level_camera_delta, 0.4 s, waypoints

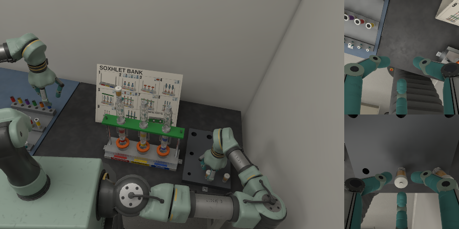R 257 925 520, 0 100 0, 78 0 -63, 37, tips 0 -26 147, 23 13 147, -23 13 147. L -426 739 714, 0 100 0, 76 0 66, 44, tips 0 30 147, 26 -15 147, -26 -15 147. Base. Camera 1008, 8 74 67, 99 -10 0

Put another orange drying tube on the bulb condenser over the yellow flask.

R500522500500500500501t500500500i500501500m500500500 L500500500500500500501t500500500i500500500m500500500 B500500500
